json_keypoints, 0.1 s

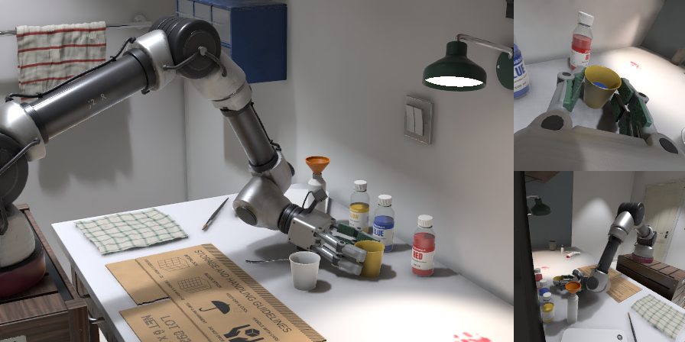R 944 -141 39, 54 -80 -25, -83 -56 0, 56. Camera 150 -1327 667, 41 86 -31, 90 -43 -1
{"arm": {"points": [879.4, -45.0, 69.6, 975.7, -119.9, 39.0, 913.1, -162.3, 39.1]}}

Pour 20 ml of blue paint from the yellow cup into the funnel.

{"arm": {"points": [879.2, -45.0, 82.3, 974.9, -120.3, 51.7, 913.5, -161.8, 51.8]}}
